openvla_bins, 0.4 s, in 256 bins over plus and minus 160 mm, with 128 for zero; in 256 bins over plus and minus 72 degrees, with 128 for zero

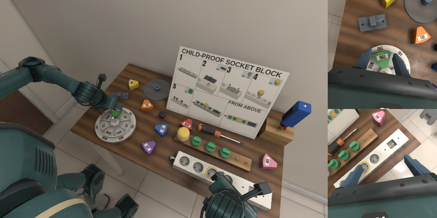R 218 251 515, 47 21 86, 59 65 -48, 110. L -228 -17 776, 18 19 97, 92 32 -23, 56. Base. Camera 692, -1 -57 -82

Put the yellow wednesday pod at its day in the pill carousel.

128 128 128 128 128 128 255 155 70 150 136 115 106 158 128 128 128
